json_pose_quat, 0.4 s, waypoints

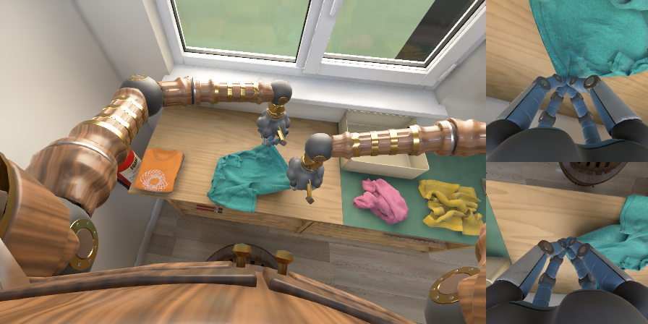R 456 -153 960, 0 1 -100, 63 78 1, 1, tips 0 -8 181, 10 -1 183, 0 12 181, -11 -1 181. L 648 -25 960, -1 0 -100, -92 38 1, 1, tips 0 11 180, 11 -2 180, 0 -9 179, -12 -2 180. Base. Camera 102 8 1765, 46 7 -88, 15 -99 0
{"right": {"position": [0.456, -0.153, 0.960], "rotation": [0.001, 0.331, 0.944, 0.003], "gripper": 0.001, "thumb": [0.000, -0.008, 0.181], "index": [0.010, -0.001, 0.183], "middle": [0.000, 0.012, 0.181], "ring": [-0.011, -0.001, 0.181]}, "left": {"position": [0.648, -0.025, 0.960], "rotation": [0.002, 0.556, -0.831, -0.004], "gripper": 0.001, "thumb": [0.000, 0.011, 0.180], "index": [0.011, -0.002, 0.180], "middle": [0.000, -0.009, 0.179], "ring": [-0.012, -0.002, 0.180]}, "base": [0.000, 0.000, 0.000]}

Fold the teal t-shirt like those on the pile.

{"right": {"position": [0.457, -0.153, 0.996], "gripper": 0.000, "thumb": [0.000, 0.022, 0.159], "index": [-0.037, 0.000, 0.148], "middle": [0.000, -0.029, 0.149], "ring": [0.031, 0.000, 0.149]}, "left": {"position": [0.648, -0.024, 0.997], "gripper": 0.000, "thumb": [0.000, -0.017, 0.160], "index": [-0.028, 0.000, 0.150], "middle": [0.000, 0.028, 0.149], "ring": [0.028, 0.000, 0.150]}}
